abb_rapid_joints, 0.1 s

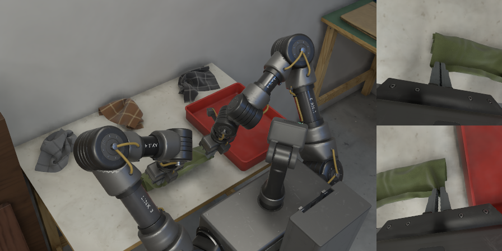R joints 142 11 -101 134 -63 21 36, 381 -81 72, 31 0 -95, -2 -100 0, 7. L joints 144 18 -105 138 -62 20 30, 386 123 72, 32 -1 -95, -2 -100 0, 2. Torso joints 455. Base. Camera -388 659 1212, 56 -46 -69, -61 -79 3
T_ROB_R: MoveAbsJ [142.2,11.2,-101.3,134.3,-63.1,20.9,35.8], vmax, fine, tool0;
T_ROB_R: g_MoveTo 7.2;
T_ROB_L: MoveAbsJ [144.1,17.9,-105.2,138.4,-61.7,19.6,30.1], vmax, fine, tool0;
T_ROB_L: g_MoveTo 1.8;
Set_torso [455.1];
Set_base [0.0,0.0,0.0];

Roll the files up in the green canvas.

T_ROB_R: MoveAbsJ [142.1,11.1,-101.3,134.5,-63.1,20.7,36.1], vmax, fine, tool0;
T_ROB_R: g_MoveTo 7.6;
T_ROB_L: MoveAbsJ [143.9,17.6,-105.2,138.2,-61.7,20.0,30.1], vmax, fine, tool0;
T_ROB_L: g_MoveTo 0.0;
Set_base [-0.2,0.0,0.0];
